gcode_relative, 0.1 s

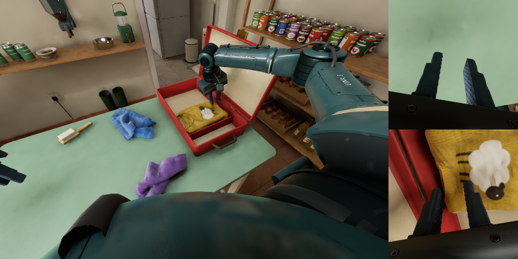R 527 -379 95, 1 -25 -97, 0 97 -25, 27. L 459 305 137, 0 -8 -100, -36 -93 8, 28. Base. Head -29 49. Camera 98 -37 504, 58 -32 -75, -48 -88 0

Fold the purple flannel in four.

T1 G91 G1 X0.4 Y2.1 Z7.2 A0.5 B-0.4 C-2.6 S28.8
